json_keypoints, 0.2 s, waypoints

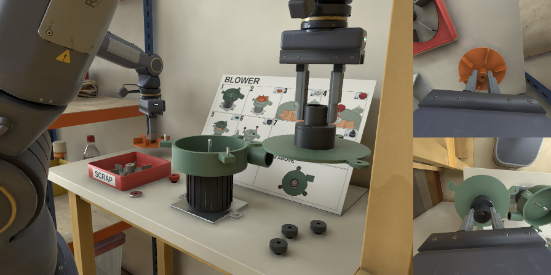R 469 -338 228, 0 0 -100, -20 98 0, 35. L 623 290 68, 0 0 -100, 34 94 0, 21. Base. Camera -8 -564 304, 70 68 -23, 69 -72 0
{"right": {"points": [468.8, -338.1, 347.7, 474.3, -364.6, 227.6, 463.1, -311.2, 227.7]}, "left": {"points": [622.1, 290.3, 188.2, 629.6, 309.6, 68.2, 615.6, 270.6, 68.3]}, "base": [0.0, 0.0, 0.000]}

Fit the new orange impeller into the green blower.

{"right": {"points": [468.3, -338.4, 348.9, 473.0, -360.1, 228.9, 463.8, -316.3, 229.0]}, "left": {"points": [609.5, 254.9, 221.2, 613.3, 264.1, 101.2, 606.1, 245.2, 101.2]}}
